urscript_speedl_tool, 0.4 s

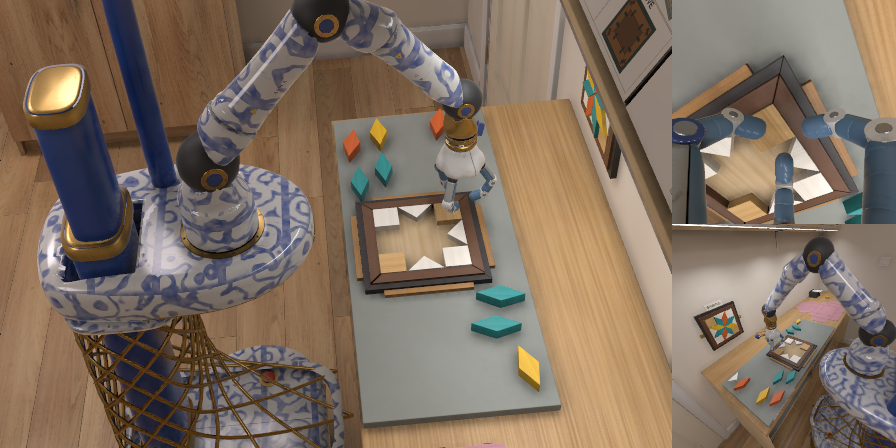R 151 1366 1399, 1 100 0, 54 -1 -84, 36, tips 0 -26 132, 23 13 133, -22 13 133. Base. Camera 2230, -5 71 70, 100 7 0

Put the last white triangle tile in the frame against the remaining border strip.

speedl(in_tool([0.165, -0.185, 0.002, 0.02, -0.01, -0.03]), a=5)
rq_move(189)
set_thumb([0.000, 0.000, 0.000])
set_index([0.000, 0.000, 0.000])
set_middle([0.000, 0.000, 0.000])
set_base([0.000, 0.000, 0.000])
